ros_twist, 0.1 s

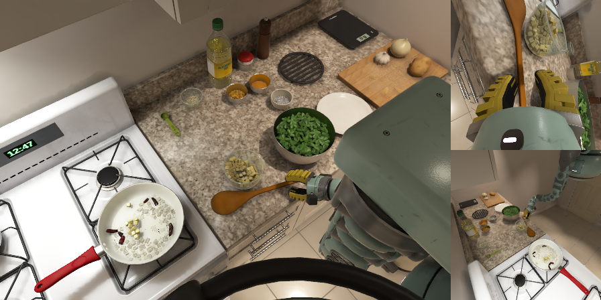R 489 -155 38, 76 41 -49, 59 -14 79, 31. Camera 225 259 935, 46 -30 -84, -58 -81 -2

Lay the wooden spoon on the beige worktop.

twist: {linear: {x: -0.020, y: -0.011, z: 0.022}, angular: {x: 0.00, y: 0.00, z: 0.00}}
gripper: {position: 0.030}
